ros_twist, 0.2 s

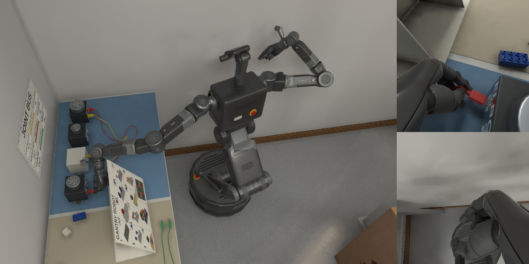R 195 -288 315, -3 84 -54, 73 -35 -58, 18, tips 15 24 125, 15 70 125, 7 44 74, -10 41 66, -21 39 59. L -71 898 36, -2 56 -83, 93 32 19, 0, tips 17 -63 115, 25 -59 127, 5 -40 119, -10 -41 62, -21 -40 56. Base. Camera -1042 827 1652, 53 -30 -79, -46 -89 3

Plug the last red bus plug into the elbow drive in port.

right_twist: {linear: {x: 0.000, y: 0.000, z: 0.000}, angular: {x: 0.00, y: 0.00, z: 0.00}}
right_gripper: {position: 0.018}
right_thumb: {thumb_x: 0.000, thumb_y: 0.000, thumb_z: 0.000}
right_index: {index_x: 0.000, index_y: 0.000, index_z: 0.000}
right_middle: {middle_x: 0.000, middle_y: 0.000, middle_z: 0.000}
right_ring: {ring_x: 0.000, ring_y: 0.000, ring_z: 0.000}
right_little: {little_x: 0.000, little_y: 0.000, little_z: 0.000}
left_twist: {linear: {x: -0.015, y: -0.022, z: -0.005}, angular: {x: 0.00, y: 0.00, z: 0.00}}
left_gripper: {position: 0.000}
left_thumb: {thumb_x: 0.000, thumb_y: 0.000, thumb_z: 0.000}
left_index: {index_x: 0.000, index_y: 0.000, index_z: 0.000}
left_middle: {middle_x: 0.000, middle_y: 0.000, middle_z: 0.000}
left_ring: {ring_x: 0.000, ring_y: 0.000, ring_z: 0.000}
left_little: {little_x: 0.000, little_y: 0.000, little_z: 0.000}
cmd_vel: {linear: {x: 0.000, y: 0.000}, angular: {z: 0.00}}
